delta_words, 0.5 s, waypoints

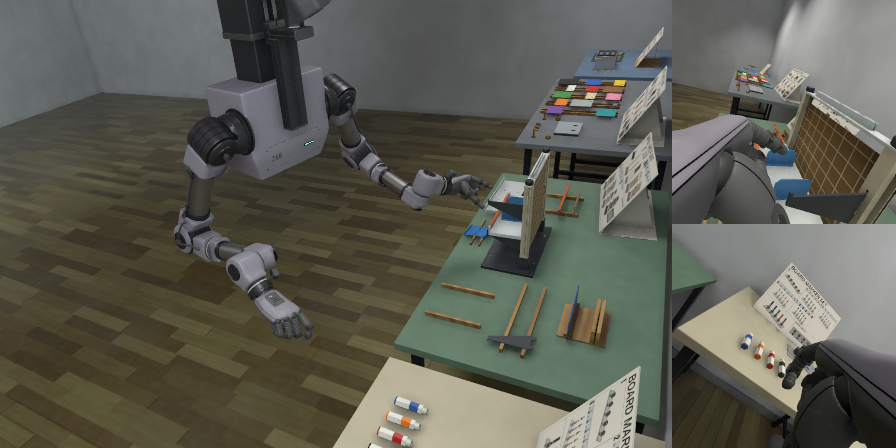R -196 870 984, 11 96 -27, 77 -25 -59, 30, tips 16 16 108, 24 77 110, 5 43 74, -11 40 66, -27 38 59. L 417 833 1584, 76 58 -29, -42 11 -90, 65, tips 15 8 124, 26 -102 125, 5 -44 75, -11 -40 66, -27 -37 60. Base. Camera 1095, -5 49 87, 99 10 0

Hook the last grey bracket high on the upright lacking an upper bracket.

R right 0 close 1t500499500i500500500m500500500r500500500l500500500 L left 21 up 10 near 14 tipaway 2 ccw 2 tipleft 4 close 31t500478486i498520490m500500500r500500499l500500500 B500500500
